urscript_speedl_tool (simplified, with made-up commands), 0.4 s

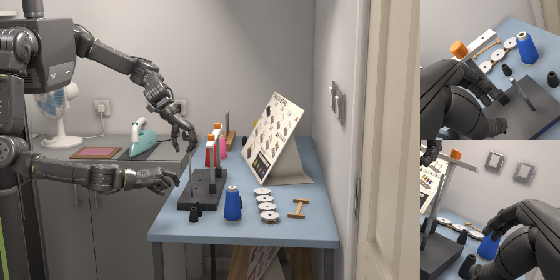R -137 496 1346, 57 72 40, 79 -61 -5, 40, tips 12 13 105, 20 65 106, 5 66 105, -8 34 55, -18 33 50. L -99 422 1498, -5 98 -19, -97 0 24, 23, tips 13 -21 104, 20 -58 105, 5 -57 105, -8 -34 54, -18 -32 49. Base. Camera 1449, -1 25 97, 100 3 0

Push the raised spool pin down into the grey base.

right: speedl(in_tool([-0.001, 0.000, 0.000, 0.00, 0.00, 0.00]), a=5)
right: rq_move(128)
right: set_thumb([0.000, 0.000, 0.000])
right: set_index([0.000, 0.000, 0.000])
right: set_middle([0.000, 0.000, 0.000])
right: set_ring([0.000, 0.000, 0.000])
right: set_little([0.000, 0.000, 0.000])
left: speedl(in_tool([0.056, -0.034, 0.007, 0.26, -0.23, 0.21]), a=5)
left: rq_move(180)
left: set_thumb([0.000, 0.000, 0.000])
left: set_index([0.000, 0.000, 0.000])
left: set_middle([0.000, 0.000, 0.000])
left: set_ring([0.000, 0.000, 0.003])
left: set_little([-0.001, -0.002, 0.003])
set_base([0.000, 0.000, 0.000])
